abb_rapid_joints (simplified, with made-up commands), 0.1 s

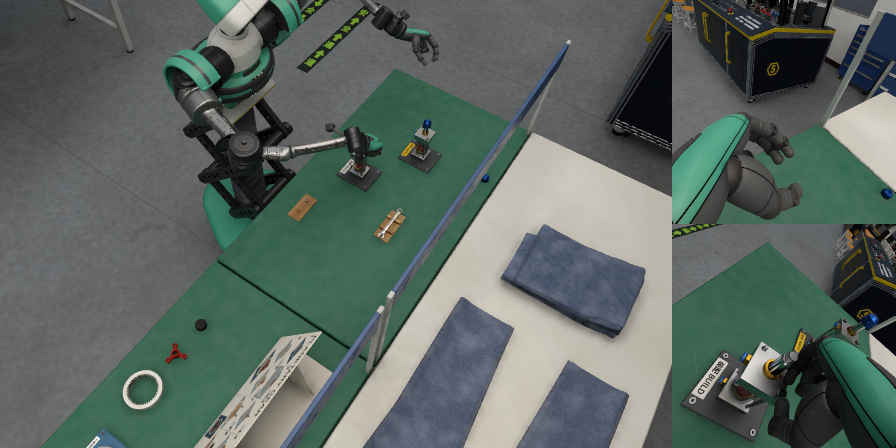R joints 87 21 -87 74 108 -59 -45, 524 45 130, -1 0 -100, 0 100 0, 7, tips 17 31 106, 18 63 108, 6 44 74, -9 40 65, -21 39 59. L joints 58 99 -55 121 41 -53 131, 525 453 270, 70 -26 -67, -34 -94 1, 30, tips 15 -24 124, 24 -69 125, 6 -70 125, -10 -40 66, -21 -40 59. Torso joints 270. Base. Camera 1119 -1020 1574, -30 46 -84, 82 57 2
T_ROB_R: MoveAbsJ [86.5,21.4,-87.5,73.6,107.8,-59.2,-45.4], v10, fine, tool0;
T_ROB_R: g_MoveTo 7.0;
T_ROB_R: Set_thumb [17.2,31.3,105.8];
T_ROB_R: Set_index [17.7,62.9,107.8];
T_ROB_R: Set_middle [6.4,43.7,73.9];
T_ROB_R: Set_ring [-9.5,40.1,65.0];
T_ROB_R: Set_little [-21.2,39.0,58.7];
T_ROB_L: MoveAbsJ [58.3,98.7,-55.3,120.9,41.1,-53.5,131.1], v10, fine, tool0;
T_ROB_L: g_MoveTo 30.1;
T_ROB_L: Set_thumb [15.1,-24.3,124.2];
T_ROB_L: Set_index [24.0,-69.1,125.3];
T_ROB_L: Set_middle [5.9,-69.7,125.2];
T_ROB_L: Set_ring [-9.8,-39.9,66.0];
T_ROB_L: Set_little [-21.1,-39.5,59.3];
Set_torso [270.4];
Set_base [0.0,0.0,0.0];

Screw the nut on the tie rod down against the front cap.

T_ROB_R: MoveAbsJ [86.5,18.6,-87.5,68.5,112.3,-63.7,-56.1], v300, fine, tool0;
T_ROB_R: g_MoveTo 6.4;
T_ROB_R: Set_thumb [17.3,30.5,105.6];
T_ROB_R: Set_index [17.6,62.7,107.6];
T_ROB_R: Set_middle [6.4,43.8,74.2];
T_ROB_R: Set_ring [-9.5,40.2,65.9];
T_ROB_R: Set_little [-21.4,39.4,59.2];
T_ROB_L: MoveAbsJ [58.3,98.7,-55.3,121.0,41.1,-53.5,131.1], v10, fine, tool0;
T_ROB_L: g_MoveTo 30.3;
T_ROB_L: Set_thumb [14.4,-24.6,124.0];
T_ROB_L: Set_ring [-9.9,-39.8,65.9];
T_ROB_L: Set_little [-20.8,-39.6,59.4];
